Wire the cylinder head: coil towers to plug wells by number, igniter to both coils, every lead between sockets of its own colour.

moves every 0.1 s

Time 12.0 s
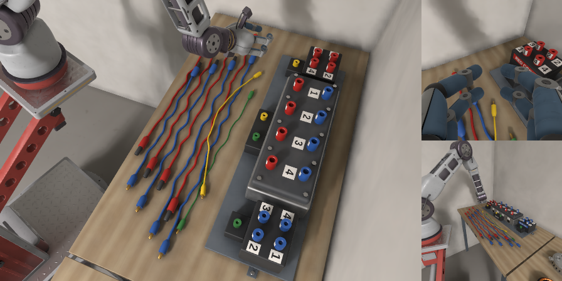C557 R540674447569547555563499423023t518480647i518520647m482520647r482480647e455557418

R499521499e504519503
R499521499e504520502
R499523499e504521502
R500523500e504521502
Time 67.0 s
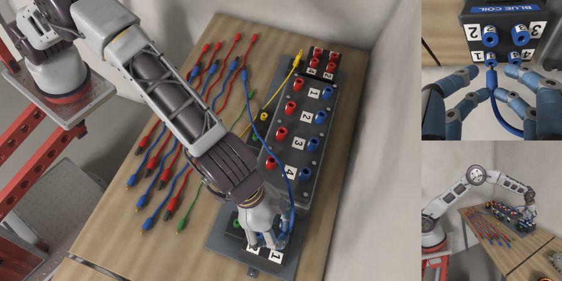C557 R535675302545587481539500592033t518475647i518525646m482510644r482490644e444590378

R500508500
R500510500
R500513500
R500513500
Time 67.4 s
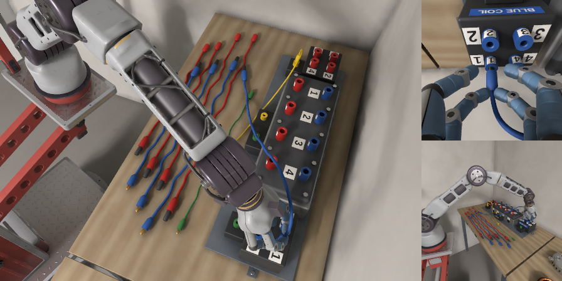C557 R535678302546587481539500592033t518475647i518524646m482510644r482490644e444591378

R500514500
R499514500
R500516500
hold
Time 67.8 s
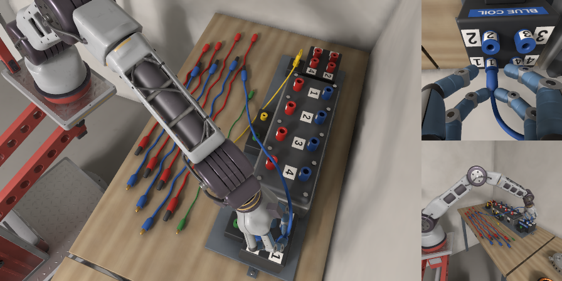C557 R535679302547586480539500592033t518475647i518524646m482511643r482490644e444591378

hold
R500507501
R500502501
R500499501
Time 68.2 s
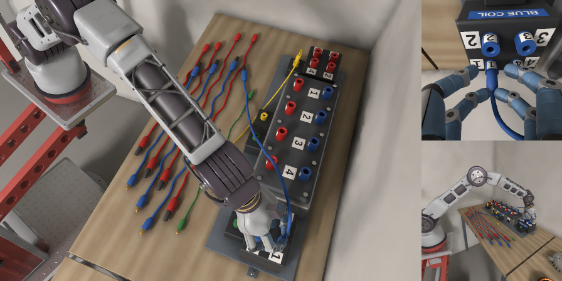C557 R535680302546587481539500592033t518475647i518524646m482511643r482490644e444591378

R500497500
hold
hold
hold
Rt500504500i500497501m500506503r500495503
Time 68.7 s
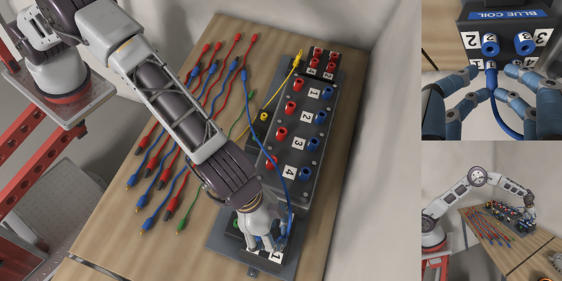C557 R535680302545587481539499592033t518475647i518524646m482510644r482490644e445592378

Rt500505500i500496501
R499498500t500501500i500499500m500504502r500496502
R498500501t500502500i500497500m500508501r500492501
R494500503t500501500m500506501
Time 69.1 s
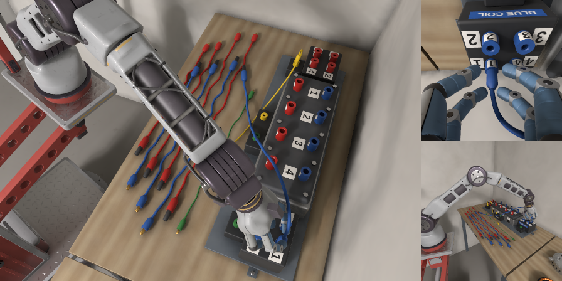C557 R535679302545587481539499592027t518479647i518522647m482516646r482485647e444591378

R489499505i500498500
R481497510502501501500
R475495517505504504500
R476496530509507506500
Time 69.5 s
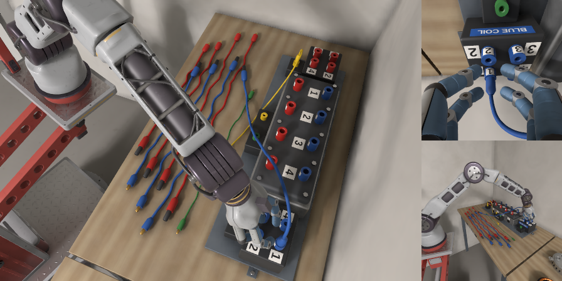C557 R528678306543588483541497591024t518480647i518520647m482520647r482480647e440586381

R485499543512509508500
R493502552514510510500
R497504555515510511500
R498504555515510510500
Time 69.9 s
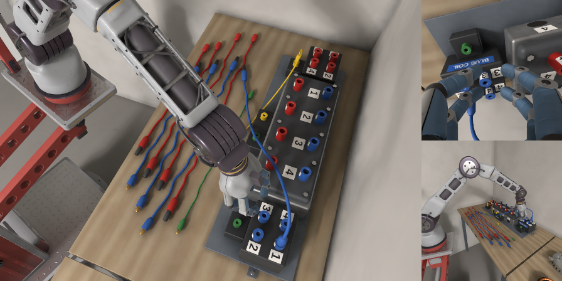C557 R524679326531595495554487583024t518480647i518520647m482520647r482480647e440580388

R500504555515510510500
R501504555515511510500
R501506555515511510500
R501505554515510510500
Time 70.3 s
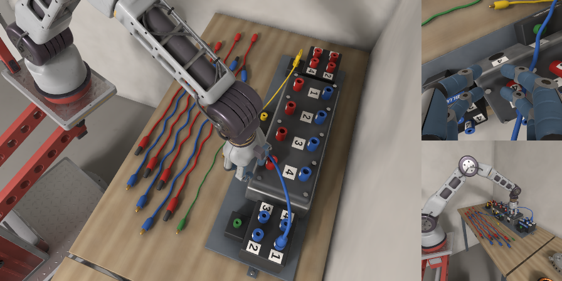C557 R525680349519598511568479570024t518480647i518520647m482520647r482480647e444579394

R502505553515510510500
R502505553515510510500
R502505553515511509500
R502506553515510509500
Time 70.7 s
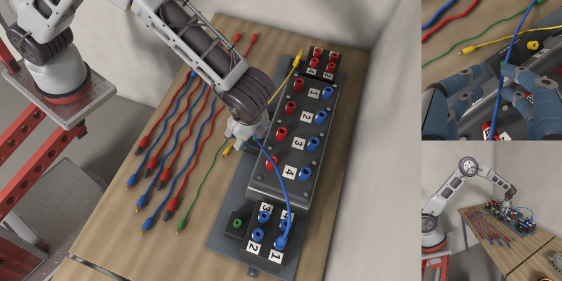C557 R526682371510595529580475554024t518480647i518520647m482520647r482480647e448580398

R502506553515510510500
R502507553516510510500
R502507553515511509500
R502508552515511509500
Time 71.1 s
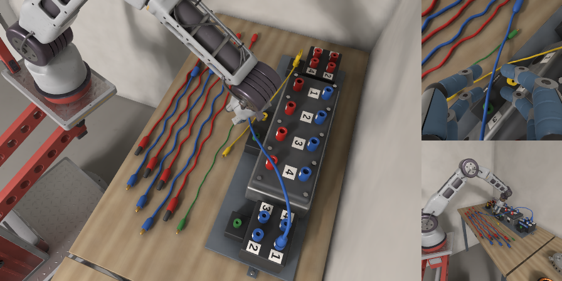C557 R527685393504588547590476537024t518480647i518520647m482520647r482480647e452582402

R502508552515510510500
R502509551515510510500
R502510551515511509500
R502512550515511509500
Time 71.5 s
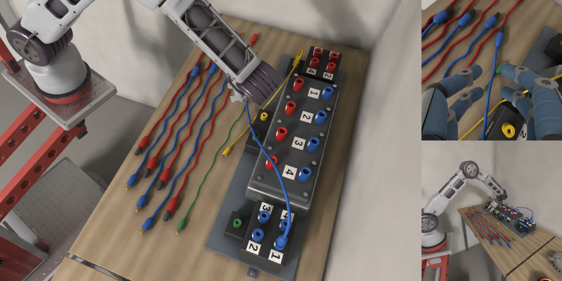C557 R529688415502577564597483518024t518480647i518520647m482520647r482480647e457585406

R502514550515511509500
R502516549515510510500
R501520547515510510500
R502521538513509508500
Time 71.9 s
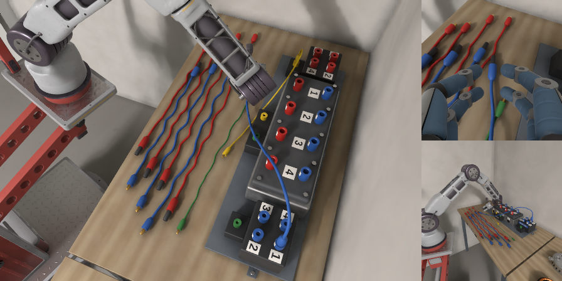C557 R530694435503562578600494501024t518480647i518520647m482520647r482480647e463590409

R501520524510507506500
R501515511506504503500
R500508504
hold
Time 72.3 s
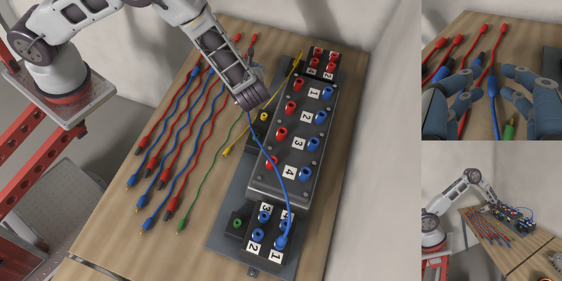C557 R531700442505554584600499494024t518480647i518520647m482520647r482480647e467595410

hold
hold
hold
R500505499500501500500t500502500i500498500m500497500r500503500
R501511499t500504499i500494498m500494498r500506498
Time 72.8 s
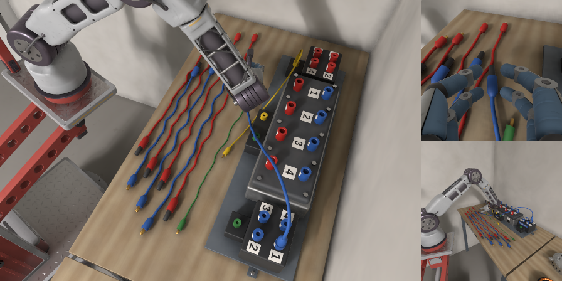C557 R531701442506554584600499493021t518481647i518519647m482519647r482481647e468595410

R501516500t500516493i500477490m500477490r500523490
R501515500t500502500i500498500m500498500r500502500
R500512500t500507497i500490496m500489496r500511496
R500506500t500494503i500510504m500509504r500491504
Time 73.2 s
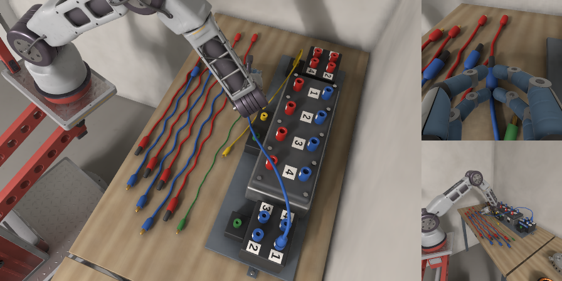C557 R531706442506554584600499493001t518490644i518507643m482508644r482492644e470599409

R500503500i500507503r500492503
Rm500509504r500490504
Rm500504502r500495502
Rm500501500r500499500
hold
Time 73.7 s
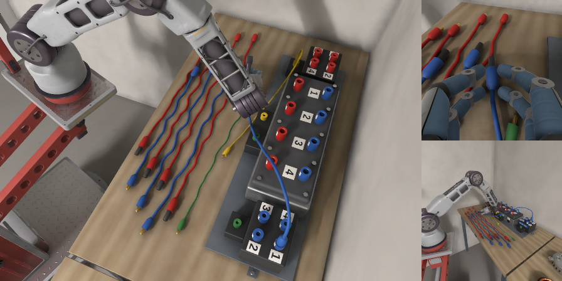C557 R531707442506554584600499493014t518485646i518515646m482516647r482483647e470599409

Rt500491501i500509500m500481492r500520492
Rm500480491r500520491
Rt500493500m500481490r500520490
Rm500481490r500519490
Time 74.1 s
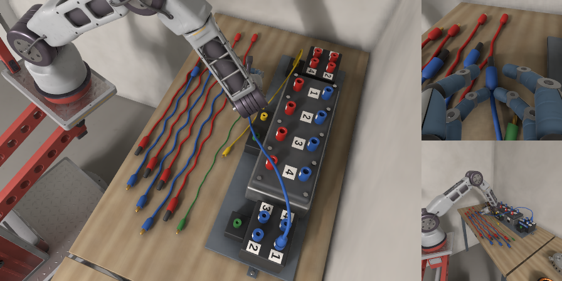C557 R531707442506554584600499493030t518476647i518523646m482510644r482490644e470599409

hold
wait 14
R500497500
R500492500499500500500
R499482501495500497500
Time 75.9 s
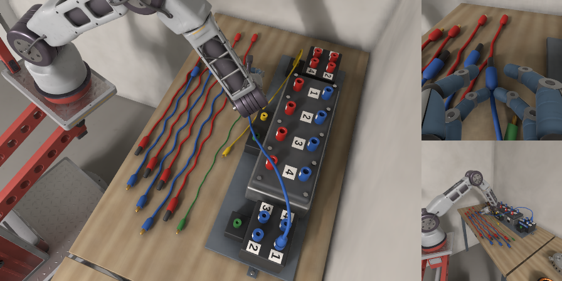C557 R531706442506555583600499493032t518476646i518524646m482510644r482490644e470598409

R499473502490500493500
R501468502486499491500
R504469500483498490500
R509470497482497490500
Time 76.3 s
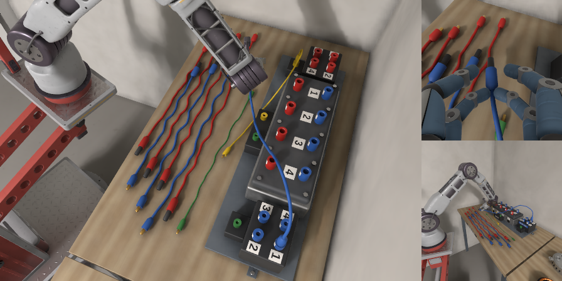C557 R532695442512568573599488496032t518476646i518524646m482510644r482490644e460585415

R513472494483497490500
R517474492483496490500m500481490
R517475491483496490500
R518476491483495491500
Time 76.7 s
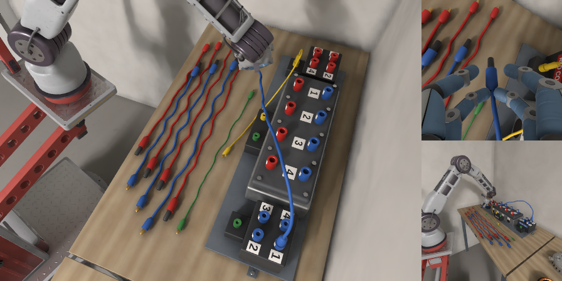C557 R538684438518582555597475506032t518476646i518524646m482510644r482490644e452576421

R518477491483495491500
R519477491483494491500
R518478491483493491500
R519479489482493492500
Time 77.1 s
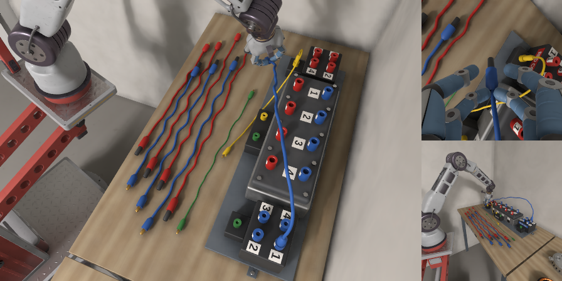C557 R546675433524590536592467521032t518476646i518524646m482510644r482490644e448573426

R519479489482493493500
R520479488483492493500
R520480488483492493500
R521482487483491494500
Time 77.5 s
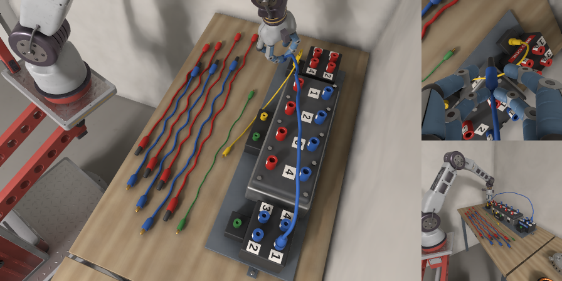C557 R554667428530594517586466539032t518476646i518524646m482510644r482490644e448572429

R522483487483491494500
R523486486483491495500
R523487485483490495500
R525490483483490496500
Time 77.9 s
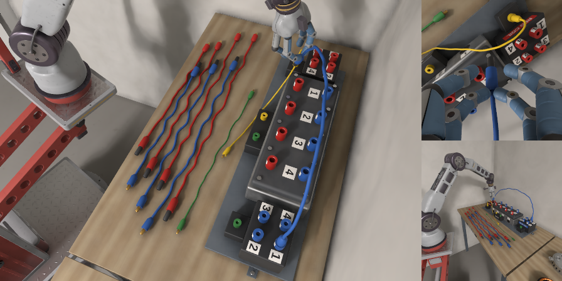C557 R563661421535594498577473558032t518476646i518524646m482510644r482490644e451574431

R525491483483490497500
R526495483483490497500
R527498482483489498500
R527502481483489498500
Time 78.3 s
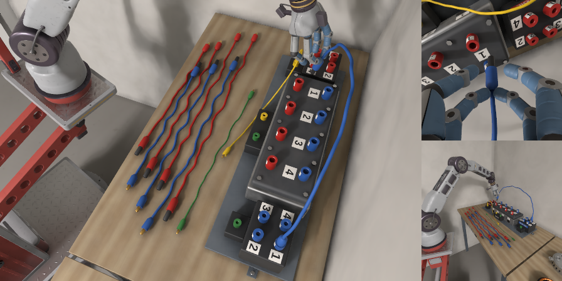C557 R573659413539591482567486573032t518476646i518524646m482510644r482490644e457579432

R525505483484490499500
R518504487488493499500
R512504491492495500500
hold
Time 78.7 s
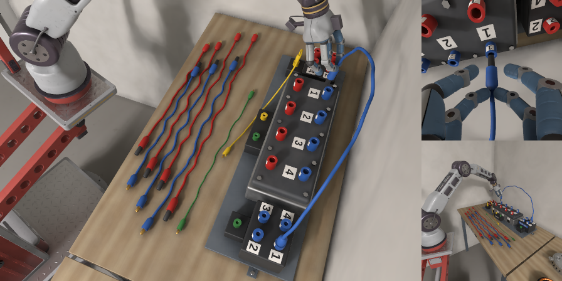C557 R581660407541587472558499582032t518476646i518524646m482510644r482490644e462584432

hold
R500499500
hold
hold
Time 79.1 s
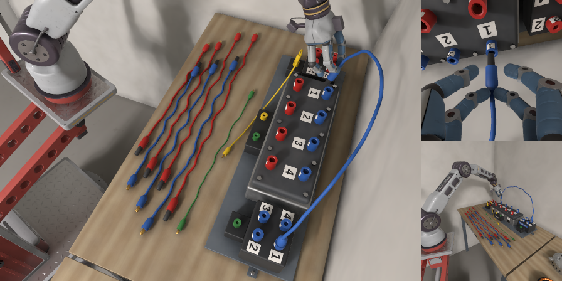C557 R581660407541586471557500582032t518476646i518524646m482510644r482490644e463585432

hold
R502502499498500497500
R505505498497500494500
R505508498498500494500
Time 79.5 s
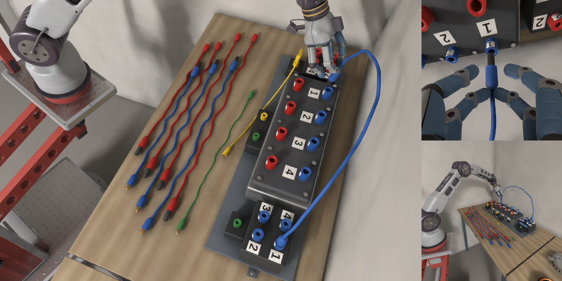C557 R582661406544584469557500582032t518476646i518524646m482510644r482490644e462584432

R503509499499500496500
R501509500
R500509500
R497511502
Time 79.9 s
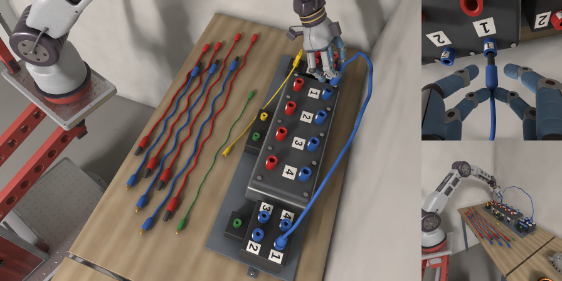C557 R583665406547582468557499582032t518476646i518524646m482510644r482490644e463584432

R494514503
R495515503
R497516501
R500518501
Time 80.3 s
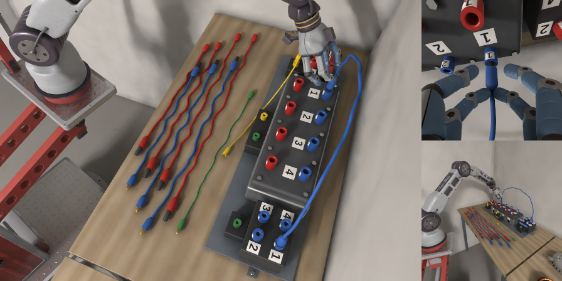C557 R582669407548582468557498582032t518476646i518524646m482510644r482490644e463584432

R499517500
R500520500
R499522500
R500518500
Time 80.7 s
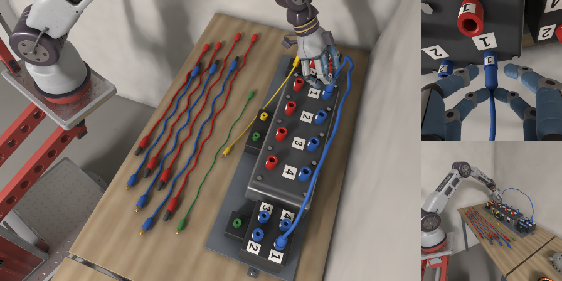C557 R582672407549581468557498582032t518476646i518524646m482510644r482490644e463585432

hold
R499508500
R499503500
R499500500
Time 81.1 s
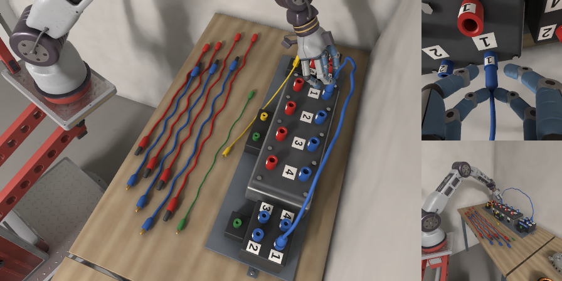C557 R582672407548581468557498582032t518476646i518524646m482510644r482490644e463585432

R499497500
hold
hold
hold
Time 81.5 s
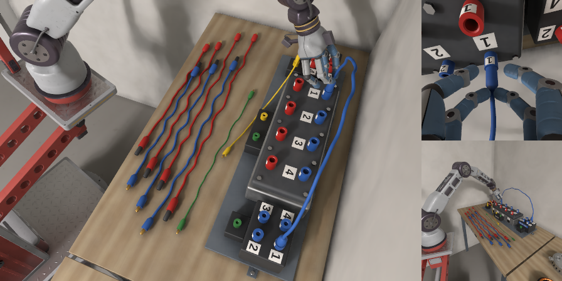C557 R581671407547582468557499582032t518476646i518524646m482510644r482490644e463585432

Rt500503500i500497500m500505503r500494503
Rt500502500m500502502r500497502
R499498501t500506498i500491497m500496499r500504499
R498499501t500502500i500497500m500509501r500492501
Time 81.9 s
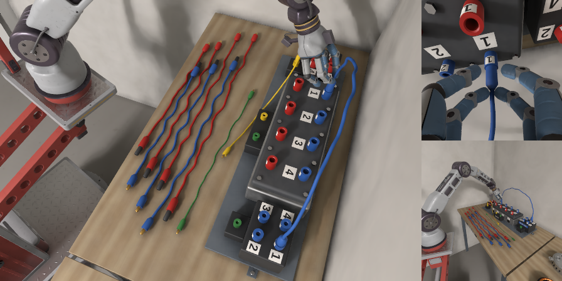C557 R581671407547582468557499582022t518480645i518519645m482511645r482489645e463585432

R495499503
R490499506m500510501r500491501
R484497511502502501500m500504501
R479495516507504503500m500501500
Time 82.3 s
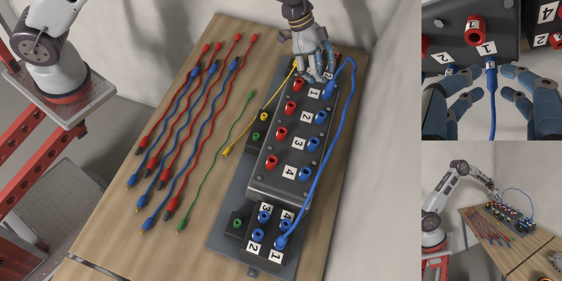C557 R577670410546583469559498581024t518480646i518520646m482521647r482480646e460582434

R477495521511507504500
R479500526514509505500
R483504529516510505500
R485507530517510506500
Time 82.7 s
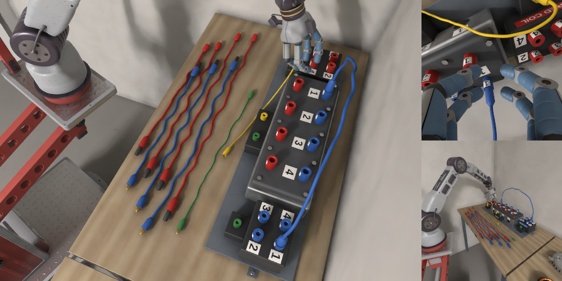C557 R569670421538590481569486571024t518480646i518520646m482520647r482480646e456578435

R486507530517510506500
R487507530517510506500
R487507529517510506500
R487507529517510506500
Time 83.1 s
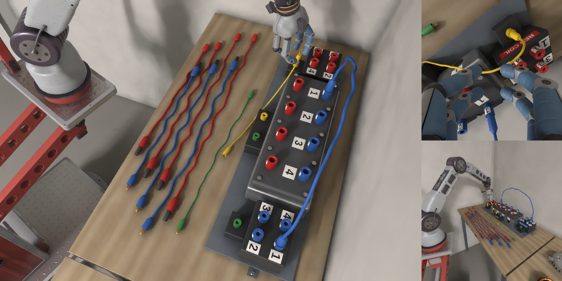C557 R564673434530595498579476556024t518480646i518520646m482520647r482480646e456578436

R487508529517510505500
R488508529516510505500
R488508528516510506500
R488508528517510506500
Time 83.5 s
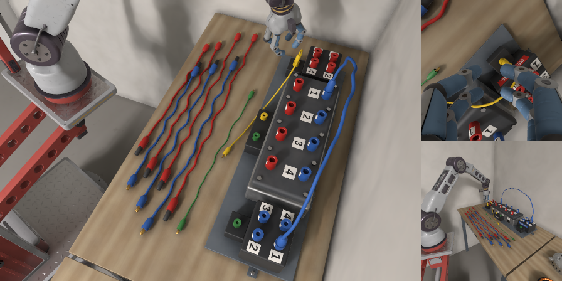C557 R559676447525596516588471538024t518480646i518520646m482520647r482480646e456578437

R488509528517510506500
R488509528517510505500
R488509528517510505500
R488509527517510505500
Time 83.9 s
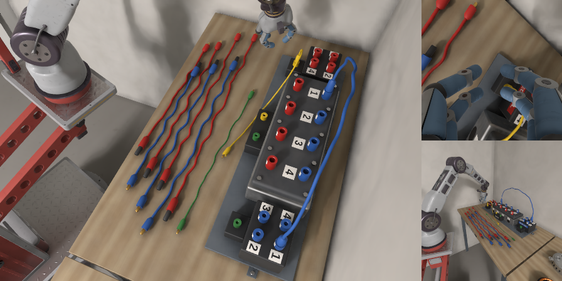C557 R554680459523591535594470517024t518480646i518520646m482520647r482480646e456578437

R488510527517510506500
R488511527517510506500
R488511527517510505500
R488512527516510505500
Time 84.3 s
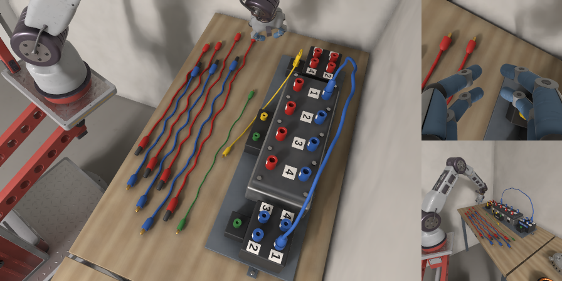C557 R550684470523582552597475497024t518480646i518520646m482520647r482480646e457578437

R488513526516510505500
R488515525517510506500
R489516524517510506500
R489517524517510506500
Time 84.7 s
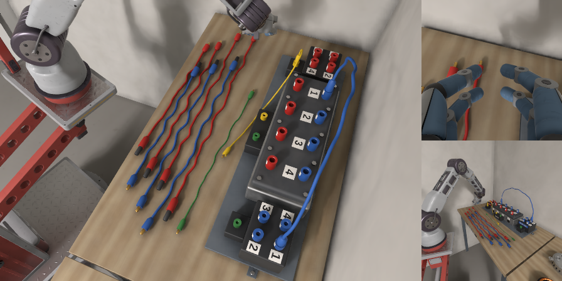C557 R546690481526571566596485478024t518480646i518520646m482520647r482480646e459580438

R490519522517510505500
R491522519517510505500
R493522515514509504500
R496518509511507503500
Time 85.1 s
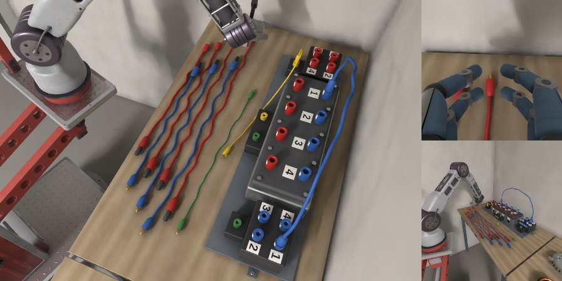C557 R543698489532557576593496464024t518480646i518520646m482520647r482480646e464586439

R498511504507504502500
hold
hold
hold
R500507500500501500500t500501500i500499500m500498500r500501500
